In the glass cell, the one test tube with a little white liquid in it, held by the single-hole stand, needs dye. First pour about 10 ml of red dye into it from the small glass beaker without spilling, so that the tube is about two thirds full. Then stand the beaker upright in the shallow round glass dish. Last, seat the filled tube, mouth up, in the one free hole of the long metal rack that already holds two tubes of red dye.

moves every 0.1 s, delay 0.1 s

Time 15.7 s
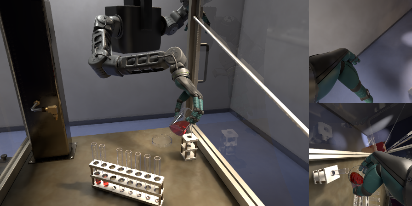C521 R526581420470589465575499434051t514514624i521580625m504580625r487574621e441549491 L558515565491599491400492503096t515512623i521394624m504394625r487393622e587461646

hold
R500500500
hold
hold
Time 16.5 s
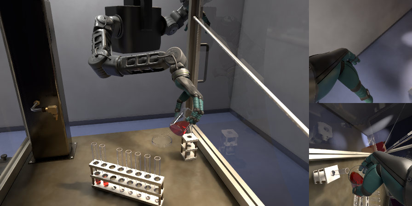C521 R526582420470589465575499434051t515514624i521580625m504580625r487574621e441549491 L558515565491599491400492503096t515512623i521394624m504394625r487393622e587461646

hold
R501499500498500503500
R501498501496500505500
R502498502494500506500
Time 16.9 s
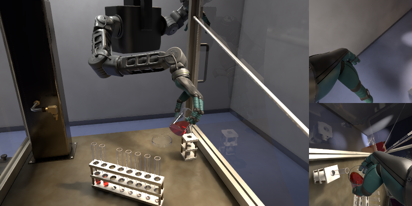C521 R526581420467587463575500434051t515514624i521580625m504580625r487574621e442549491 L558515565491599491400492503096t515512623i521394624m504394625r487393622e587461646

R502498502494500505500
R502499501496500503500
R501499500498500502500
hold
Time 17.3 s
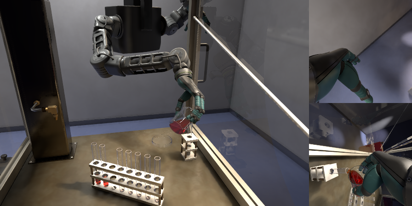C521 R527581420463583458575500434051t515514624i521580625m504580625r487574621e444549492 L558515565491599491400492503096t515512623i521394624m504394625r487393622e587461646

R500499500499500501500
hold
R501499501499500501500
R501500500499500501500
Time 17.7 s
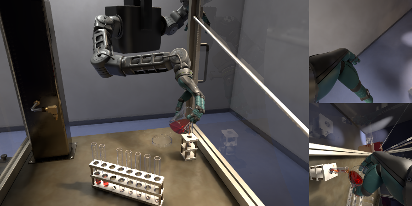C521 R527581420462582457575500434051t515514624i521580625m504580625r487574621e444549492 L558515565491599491400492503096t515512623i521394624m504394625r487393622e587461646

R500500500499500501500
R500499500499500501500
R500499500499500501500
R500499500499500501500
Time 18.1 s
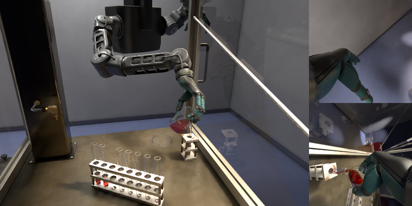C521 R527580420460580456575500434051t515514624i521580625m504580625r487574621e444549492 L558515565491599491400492503096t515512623i521394624m504394625r487393622e587461646

R500500500
R499500499502500497500
R499501498506500495500
R498501498507500494500
